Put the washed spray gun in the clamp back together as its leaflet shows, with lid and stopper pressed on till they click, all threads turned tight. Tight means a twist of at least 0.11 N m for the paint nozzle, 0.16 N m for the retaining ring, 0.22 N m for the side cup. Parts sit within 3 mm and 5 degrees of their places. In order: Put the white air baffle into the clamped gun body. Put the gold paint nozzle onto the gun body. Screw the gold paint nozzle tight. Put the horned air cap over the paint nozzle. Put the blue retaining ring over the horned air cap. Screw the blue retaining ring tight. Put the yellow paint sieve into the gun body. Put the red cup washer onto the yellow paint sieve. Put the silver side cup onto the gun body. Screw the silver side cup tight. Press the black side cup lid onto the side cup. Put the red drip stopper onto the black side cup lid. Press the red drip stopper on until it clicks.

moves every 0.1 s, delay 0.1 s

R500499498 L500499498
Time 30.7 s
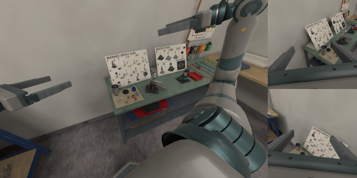C544 R534521381417532545547498588128e618578344 L413563335536528589593494465128e368616234

R500497498 L500497498
R500491498e500492500 L500491498e500492500
R500482498e500483500 L500483499e501484500
R500472498e500474500 L500473499e500475501
R500465498e502466500 L500466498e499468503
R500464498e502464500 L500464498e498466504
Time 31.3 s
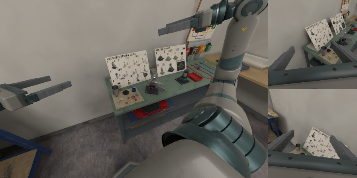C544 R534520381417532545547498588128e619576344 L413563335536528589593494464128e368614235

R499466498e502466500 L500466498e499468503
R499469498e500470500 L500469499e500470501
R500469498e500471500 L500470499e501471500
R500468498e500470500 L499469498e501470500
R500468498e500470500 L499469498e501470500
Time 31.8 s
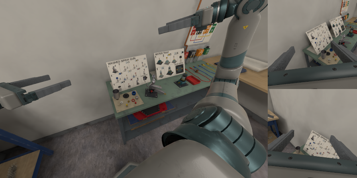C544 R534519381417532545547498588128e619575344 L413561335536528589593494464128e368613235

R500470498e499472500 L500470498e501472499
R500475498e497478500 L500475498e503475496
R500483498
hold
hold
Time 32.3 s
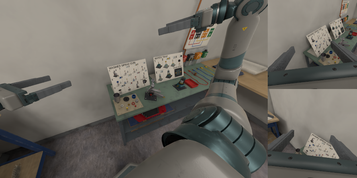C544 R534521381417532545547498588128e618578344 L413563334536528589593494465128e368616234

hold
hold
hold
R492498498499501499460 L500498498
R481499498498501499460
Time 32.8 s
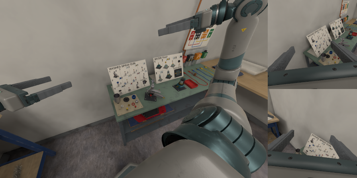C544 R533521381417532545547498588127e619578344 L413563334536528589593494465128e368616234

R462501497495503497460
R446505496493504496460
R434517495490506495460
R431531495488508494483
R437548495487509493500
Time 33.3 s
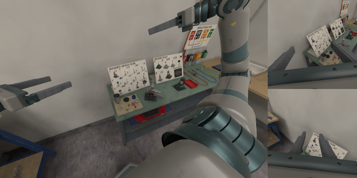C544 R514524381422541547553504585040e625558342 L413563334536528589593494465128e368616234

R447562496486510493500
R459574496486511492500
R468581496485512492500e489439499
R474584496485513491500e480437505
R477585496485514491500
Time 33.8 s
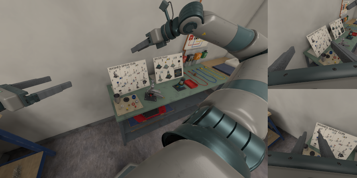C544 R498551381434558548566513574040e624532339 L413563334536528589593494465128e368616234

R478586496486515491500
R478586495486516491500
R478586495487517491500
R478586495488518490500
R478585495489518490500
